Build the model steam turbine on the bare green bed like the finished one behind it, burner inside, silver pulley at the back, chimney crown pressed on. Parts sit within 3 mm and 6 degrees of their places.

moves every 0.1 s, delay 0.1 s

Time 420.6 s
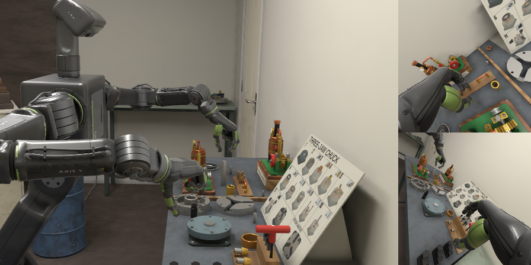C513 R493594475528591530560459569066t515506624i524587625m507587625r490540566l479539559e394560426 L527608636497600500400497500022t515472624i523435625m506434626r490460566l478460559e442567684

L533525479
L529523482501499498500
L522521487
L513518493
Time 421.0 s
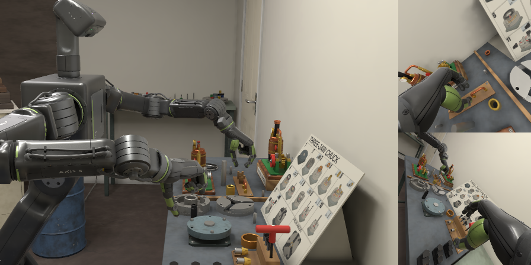C513 R493594475528591530560459569066t515506624i524587625m507587625r490540566l479539559e394560426 L542619628499600501400499499022t515472624i523435625m506434626r490460566l479461559e456574675

L505515497
L500510500
L499505501
hold
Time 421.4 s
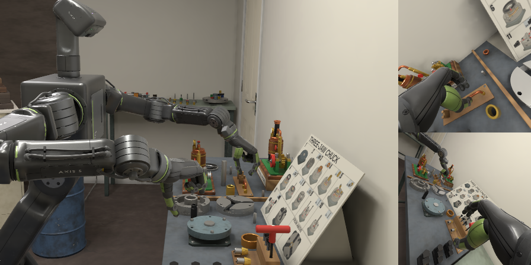C513 R493594475528591530560459569066t515506624i524587625m507587625r490540566l479539559e394560426 L544625627500600501400500499022t515472624i523435625m506434626r490460566l479461559e458578672

hold
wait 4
L498498501
hold
hold
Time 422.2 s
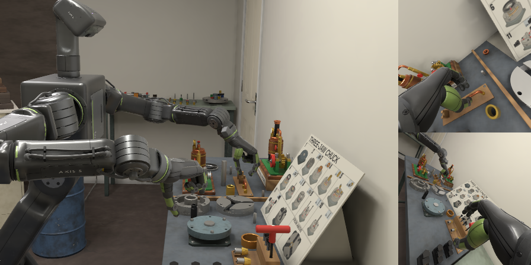C513 R493594475528591530560459569066t515506624i524587625m507587625r490540566l479539559e394560426 L544625627500600501400500499022t515472624i523435625m506434626r490460566l479461559e458578672

hold
L499506501
L499512502500501500500
L498514501
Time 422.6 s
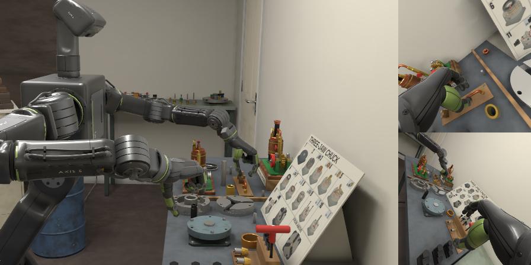C513 R493594475528591530560459569066t515506624i524587625m507587625r490540566l479539559e394560426 L544627627500600501400500499022t515472624i523435625m506434626r490460566l479461559e458578672

L499511501
L499509501499500500500
L499506501
hold
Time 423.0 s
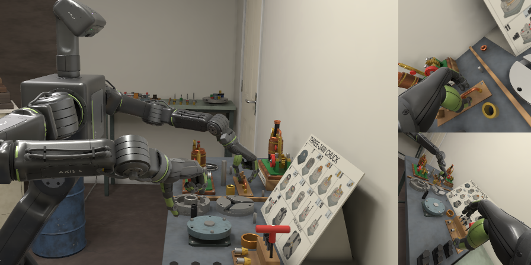C513 R493594475528591530560459569066t515506624i524587625m507587625r490540566l479539559e394560426 L544632627500600500400500500022t515472624i523435625m506434626r490460566l479461559e457580672

hold
L499499500
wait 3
L499501500t500496500i500504500m500506499
L500503499
Lt500496500
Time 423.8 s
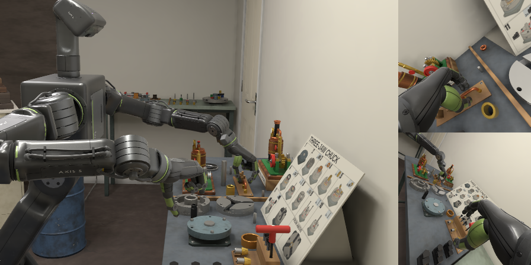C513 R493594475528591530560459569066t515506624i524587625m507587625r490540566l479539559e394560426 L544632627500600500400500500021t515471624i523435625m506435626r490460566l479461559e457581672

Lt500496500i500504500m500504500
Li500504500m500504500
Lt500496500m500504500
Lt500496500i500504500m500504500
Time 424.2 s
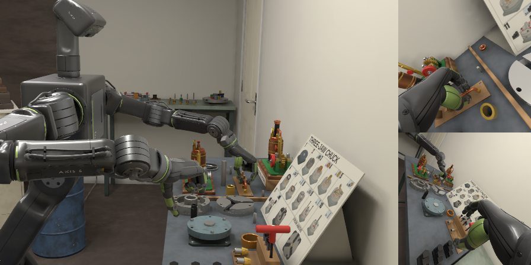C513 R493594475528591530560459569066t515506624i524587625m507587625r490540566l479539559e394560426 L544633627500600500400500500010t515466624i523441625m506442625r490460566l479461559e457581671

Lt500496500i500504500m500504500
Lt500501500i500504500m500499500
Lt500498499i500500499m500501499
Lt501492497i500501499m500503498r500500498l500500499
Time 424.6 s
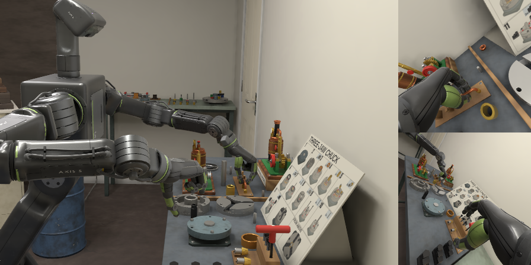C513 R493594475528591530560459569066t515506624i524587625m507587625r490540566l479539559e394560426 L544633627500600500400500500006t515465625i524444626m506444626r490460566l479461559e457581671

Lt501487496i499503498m500505498r500500497l500500497
Lt501489497l501500497
Lt500491498m499505498r500500497
Li499505499r500500497l501499498
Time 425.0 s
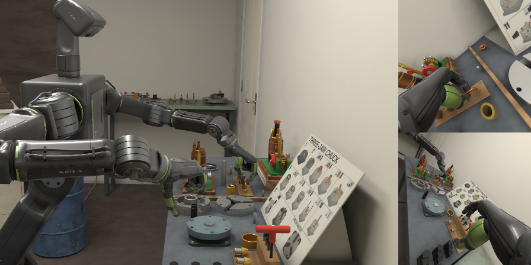C513 R493594475528591530560459569066t515506624i524587625m507587625r490540566l479539559e394560426 L544633627500600500400500500004t515462624i524443625m507444625r490460564l479461557e457581671

Ll501500498
Lt501491497r500500497l500500498
Ll500500498
L499498501
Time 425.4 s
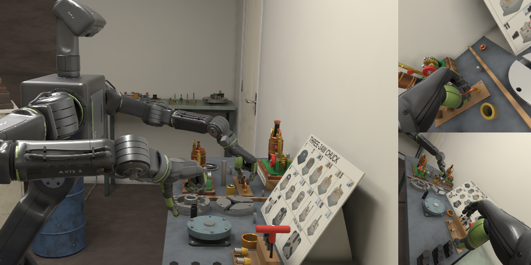C513 R493594475528591530560459569066t515506624i524587625m507587625r490540566l479539559e394560426 L544633627500600500400500500004t515463624i523444625m506444625r490460560l479460554e457581671

L499493501r500499497l500499498
L499487501
L499478500e502489503
L497470501
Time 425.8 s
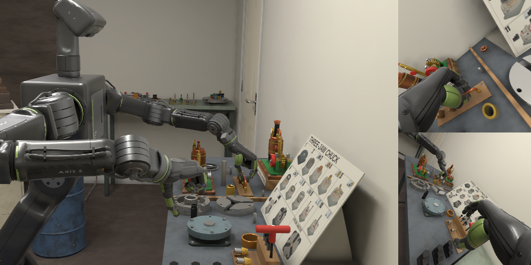C513 R493594475528591530560459569066t515506624i524587625m507587625r490540566l479539559e394560426 L544630627500600500400500500004t515463624i523444625m506444625r490459557l479459552e457580672

L492460505r500499499l500499499
L485454509
L475454514500501501500
L466462520500502501500r499499499
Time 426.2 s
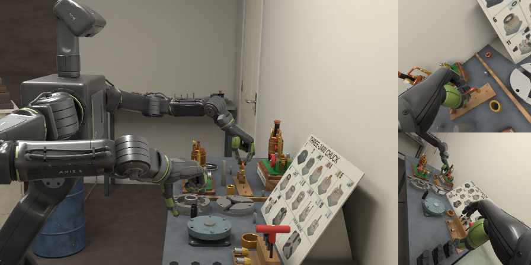C513 R493594475528591530560459569066t515506624i524587625m507587625r490540566l479539559e394560426 L540613629500600500400500500004t515463624i523444625m506444625r490459557l478458551e456573675

L460471524500502501500
L457476527
L456479527500502501500
L455481527
